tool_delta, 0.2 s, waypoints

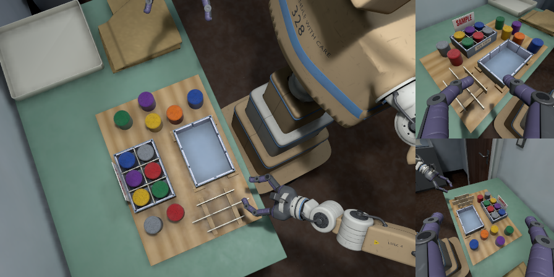R -73 820 507, -12 53 -84, -99 -4 11, 126, tips 0 -74 146, 0 74 147. L 118 1098 98, -74 60 30, 34 -5 94, 46, tips 0 37 147, 0 -25 147. Base. Camera 1315, 0 97 23, 100 0 0

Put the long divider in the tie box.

R500500500500500500500i500500500 L488487521515496489482t500488499i500506499 B500500500
